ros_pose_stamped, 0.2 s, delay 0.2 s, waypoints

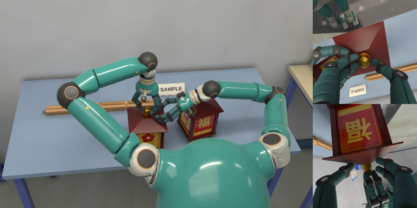R 380 131 201, 1 87 -49, -99 9 14, 50, tips 0 -34 145, 12 33 147, -12 33 147. L 381 184 231, 0 0 -100, 35 94 0, 29, tips 0 24 146, 12 -22 147, -12 -22 147. Base. Camera -668 324 1241, 72 -12 -68, -14 -99 3
right_pose: {position: {x: 0.3797, y: 0.1308, z: 0.2007}, orientation: {x: -0.555, y: 0.660, z: 0.383, w: 0.331}}
right_gripper: {position: 0.0502}
right_thumb: {thumb_x: 0.0000, thumb_y: -0.0343, thumb_z: 0.1454}
right_index: {index_x: 0.0115, index_y: 0.0330, index_z: 0.1467}
right_middle: {middle_x: -0.0115, middle_y: 0.0331, middle_z: 0.1468}
left_pose: {position: {x: 0.3811, y: 0.1841, z: 0.2310}, orientation: {x: 0.180, y: 0.984, z: 0.001, w: 0.000}}
left_gripper: {position: 0.0288}
left_thumb: {thumb_x: 0.0000, thumb_y: 0.0236, thumb_z: 0.1457}
left_index: {index_x: 0.0115, index_y: -0.0222, index_z: 0.1469}
left_middle: {middle_x: -0.0115, middle_y: -0.0225, middle_z: 0.1468}
base: {forward: 0.0000, left: 0.0000, turn_left: 0.000}

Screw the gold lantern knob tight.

right_pose: {position: {x: 0.3796, y: 0.1310, z: 0.1938}, orientation: {x: -0.554, y: 0.665, z: 0.380, w: 0.326}}
right_gripper: {position: 0.0507}
right_thumb: {thumb_x: 0.0000, thumb_y: -0.0357, thumb_z: 0.1456}
right_index: {index_x: 0.0115, index_y: 0.0315, index_z: 0.1465}
right_middle: {middle_x: -0.0115, middle_y: 0.0334, middle_z: 0.1468}
left_pose: {position: {x: 0.3826, y: 0.1837, z: 0.2307}, orientation: {x: 0.067, y: 0.998, z: 0.001, w: 0.000}}
left_gripper: {position: 0.0286}
left_thumb: {thumb_x: 0.0000, thumb_y: 0.0239, thumb_z: 0.1457}
left_index: {index_x: 0.0115, index_y: -0.0215, index_z: 0.1468}
left_middle: {middle_x: -0.0115, middle_y: -0.0220, middle_z: 0.1467}
base: {forward: -0.0001, left: -0.0005, turn_left: 0.000}
